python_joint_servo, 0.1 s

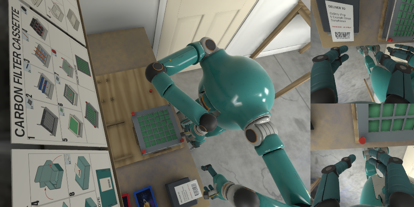R joints 126 21 -71 106 -81 92 30, 316 117 109, 0 0 -100, -14 -99 0, 30, tips 0 -24 146, 12 23 147, -12 23 147. L joints 32 99 22 120 -57 94 -52, 370 306 186, 0 -33 -94, -14 -93 33, 67, tips 0 43 145, 12 -41 147, -12 -41 146. Torso joints 374. Base. Camera 666 201 1004, -27 -32 -91, -90 42 11
right.servo_j([2.202, 0.371, -1.236, 1.846, -1.407, 1.600, 0.531])
right.gripper.move(0.030)
right.move_thumb(0.000, -0.024, 0.146)
right.move_index(0.012, 0.023, 0.147)
right.move_middle(-0.012, 0.023, 0.147)
left.servo_j([0.557, 1.722, 0.377, 2.089, -0.994, 1.646, -0.914])
left.gripper.move(0.067)
left.move_thumb(0.000, 0.043, 0.145)
left.move_index(0.012, -0.041, 0.147)
left.move_middle(-0.012, -0.041, 0.146)
torso.move(0.374)
base.move(0.000, 0.000, 0.000)

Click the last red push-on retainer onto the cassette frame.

right.servo_j([2.191, 0.411, -1.230, 1.890, -1.403, 1.603, 0.533])
right.move_index(0.012, 0.024, 0.147)
right.move_middle(-0.012, 0.024, 0.147)
left.servo_j([0.559, 1.724, 0.375, 2.089, -0.993, 1.644, -0.914])
left.move_thumb(0.000, 0.042, 0.146)
left.move_middle(-0.012, -0.041, 0.147)
